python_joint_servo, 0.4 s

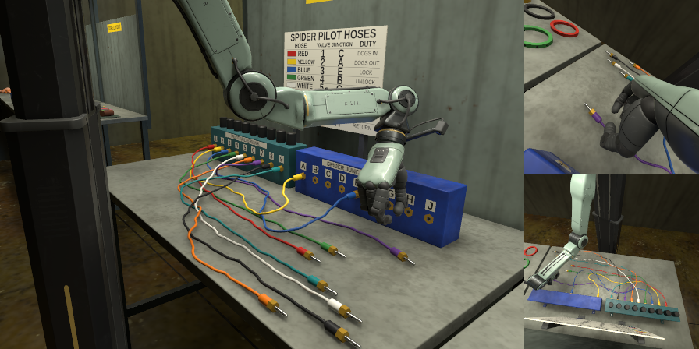R joints 3 19 73 -25 -112 146, 538 -124 73, 20 -10 -98, -86 -50 -12, 11, tips 23 35 129, 23 78 131, 8 52 89, -14 48 80. Torso joints 813. Base. Camera 69 -822 415, 24 93 -29, 97 -25 0
arm.servo_j([0.048, 0.332, 1.269, -0.435, -1.948, 2.550])
arm.gripper.move(0.011)
arm.move_thumb(0.023, 0.035, 0.129)
arm.move_index(0.023, 0.078, 0.131)
arm.move_middle(0.008, 0.052, 0.089)
arm.move_ring(-0.014, 0.048, 0.080)
torso.move(0.813)
base.move(0.000, 0.000, 0.000)

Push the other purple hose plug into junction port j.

arm.servo_j([0.092, 0.457, 0.980, -0.373, -1.913, 2.700])
arm.move_index(0.024, 0.078, 0.131)
arm.move_middle(0.008, 0.052, 0.088)
